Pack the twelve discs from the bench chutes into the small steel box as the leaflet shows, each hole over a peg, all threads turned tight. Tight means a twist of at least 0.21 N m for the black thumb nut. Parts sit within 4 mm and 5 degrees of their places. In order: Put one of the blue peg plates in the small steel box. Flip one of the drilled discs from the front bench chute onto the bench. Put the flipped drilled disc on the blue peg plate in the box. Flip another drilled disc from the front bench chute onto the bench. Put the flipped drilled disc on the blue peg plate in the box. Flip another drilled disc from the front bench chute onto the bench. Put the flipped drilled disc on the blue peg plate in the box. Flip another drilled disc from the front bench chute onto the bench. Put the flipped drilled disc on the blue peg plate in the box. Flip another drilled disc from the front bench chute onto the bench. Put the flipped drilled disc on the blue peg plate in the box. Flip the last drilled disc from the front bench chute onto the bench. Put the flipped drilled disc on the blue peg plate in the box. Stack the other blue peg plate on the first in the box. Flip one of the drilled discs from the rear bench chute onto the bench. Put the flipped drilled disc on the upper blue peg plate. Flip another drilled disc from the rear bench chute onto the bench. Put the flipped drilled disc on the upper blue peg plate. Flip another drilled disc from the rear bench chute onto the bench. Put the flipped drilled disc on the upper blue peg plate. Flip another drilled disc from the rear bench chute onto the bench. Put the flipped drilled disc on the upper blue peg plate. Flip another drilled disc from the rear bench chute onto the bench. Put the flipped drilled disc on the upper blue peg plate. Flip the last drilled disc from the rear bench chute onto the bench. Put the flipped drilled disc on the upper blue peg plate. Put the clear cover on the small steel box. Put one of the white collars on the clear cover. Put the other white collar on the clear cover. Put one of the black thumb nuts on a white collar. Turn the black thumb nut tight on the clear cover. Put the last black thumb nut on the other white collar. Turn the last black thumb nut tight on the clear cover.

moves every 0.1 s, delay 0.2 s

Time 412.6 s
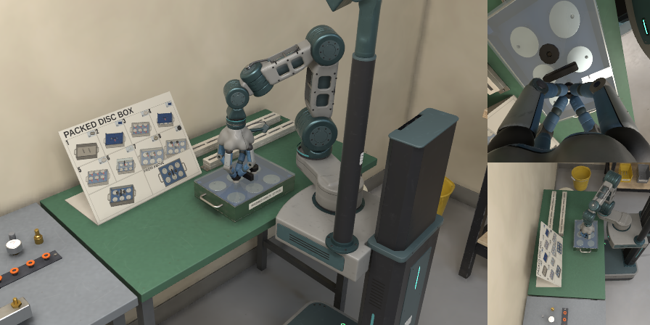C531 R493736620499600500445500416012t500485656i516500656m500516656r485500655e557637629

R500503499500561500500t500509496i485500492m500485492r513500493
R500503499499560500500t500509495i484500491m500484491r514500492
R500503499500560500500
R500503499500559500500
R499503499500549500500
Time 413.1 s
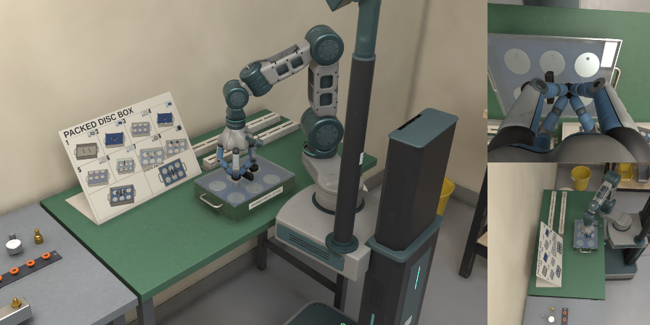C531 R493736620500600500402500521012t500484655i516500655m500516656r485500655e556637630

R499503499499538500500
R499503500500533500500
R499503499500532500500
R499503500500531500500
R499503500500531501500
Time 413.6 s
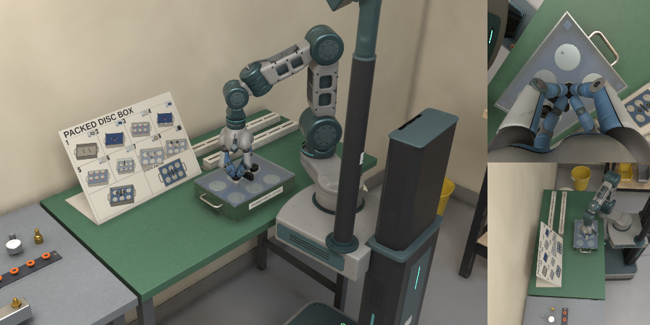C531 R493736620500600500442500581012t500484655i516500655m500516656r485500655e556637630

R499503500500532500500
R499503500499532500500
R499503500500532500500
R499503500500532500500
R499503500500532500500
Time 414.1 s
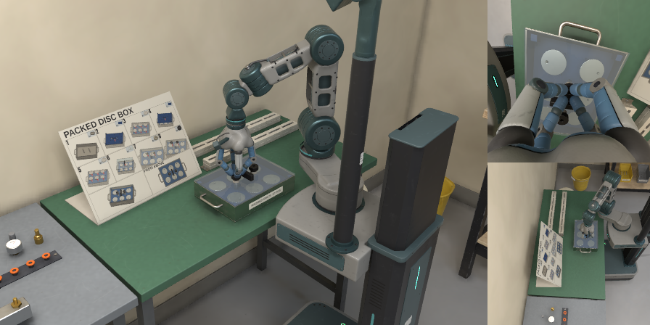C531 R493736620500600500488500599012t500484655i516500655m500516656r485500655e556637630

R499503500500533500500
R500503500500533500500
R500503500500533500500t500511495i483500491m500483491r516500491
R500503500500533501500
R500503500500530500500
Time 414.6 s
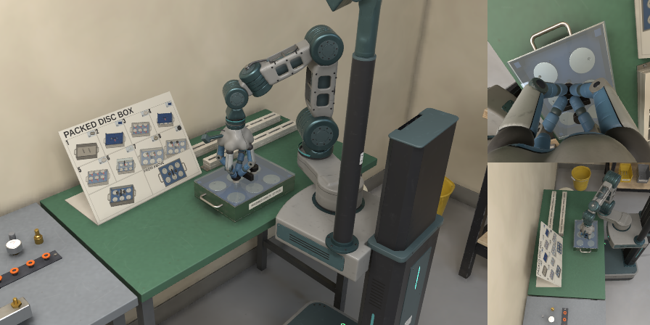C531 R493736620500600500544500590013t500484655i516500655m500516656r484500655e556637630

R500503500500520500500
hold
hold
hold
R500500500500500500500
